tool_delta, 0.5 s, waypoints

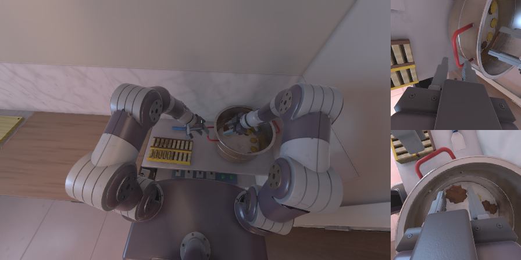R 175 631 423, -49 84 25, 25 -14 96, 45. L 45 627 398, 53 85 3, 83 -51 -23, 32. Base. Camera 1612, 0 83 55, 100 0 0

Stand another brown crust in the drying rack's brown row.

R521503470496517498497 L550595509464511507500 B500500500
